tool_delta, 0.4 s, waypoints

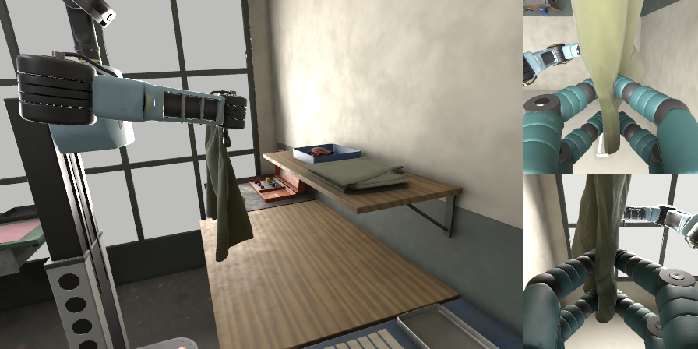R -129 18 834, -27 0 96, -96 0 -27, 0, tips 20 -8 132, 19 8 133, -19 1 130, -19 -13 130. L -209 19 1126, 26 9 -96, 96 0 27, 0, tips 19 5 132, 19 -8 132, -19 -8 133, -19 8 133. Base. Camera 589, -2 25 97, 100 8 0

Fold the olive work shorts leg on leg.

R500500500500501500500t498524486i500464475m500471478r500531482 L499500500500500500500t499476485i500536476m500537474r500463475 B501500500
